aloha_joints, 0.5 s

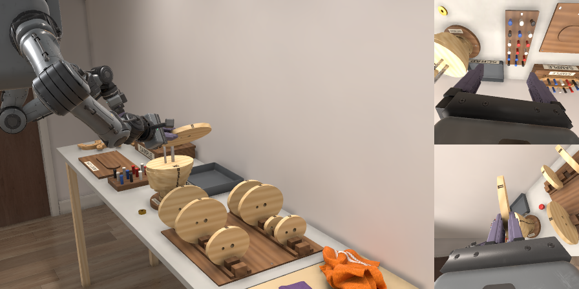R joints 15 81 -70 133 23 -8 -72, 396 -195 341, 73 60 -33, 10 -57 -81, 13. L joints -24 1 2 137 33 -94 -33, 336 300 260, 34 0 -94, 0 100 0, 94. Torso joints 610. Base. Camera 7 -1783 818, 30 90 -30, 94 -33 -4
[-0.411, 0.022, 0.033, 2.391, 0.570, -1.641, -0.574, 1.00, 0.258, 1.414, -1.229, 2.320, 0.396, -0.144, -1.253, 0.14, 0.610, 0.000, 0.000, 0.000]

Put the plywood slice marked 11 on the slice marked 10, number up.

[-0.409, 0.020, 0.034, 2.389, 0.571, -1.641, -0.578, 1.00, 0.253, 1.142, -1.299, 2.193, 0.496, -0.017, -1.111, 0.00, 0.611, 0.000, 0.000, 0.000]
